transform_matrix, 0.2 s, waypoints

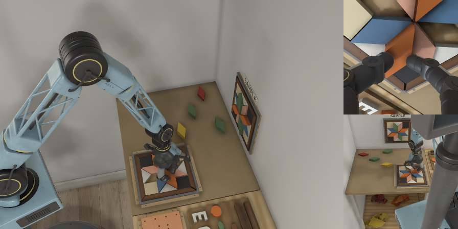R 614 -117 66, 5 -13 -99, 90 44 -1, 17, tips 0 -22 176, 30 102 172, 0 18 178, -30 103 173. Base. Camera 255 -829 1376, 31 58 -76, 86 -51 -4
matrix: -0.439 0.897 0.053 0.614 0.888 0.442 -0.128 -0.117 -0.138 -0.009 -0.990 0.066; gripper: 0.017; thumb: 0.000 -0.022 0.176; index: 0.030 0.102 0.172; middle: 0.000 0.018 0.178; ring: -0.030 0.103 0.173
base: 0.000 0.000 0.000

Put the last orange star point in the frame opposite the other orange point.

matrix: -0.439 0.897 0.053 0.614 0.888 0.442 -0.128 -0.116 -0.138 -0.009 -0.990 0.064; gripper: 0.001; thumb: 0.000 -0.019 0.175; middle: 0.000 0.012 0.176; ring: -0.030 0.102 0.173
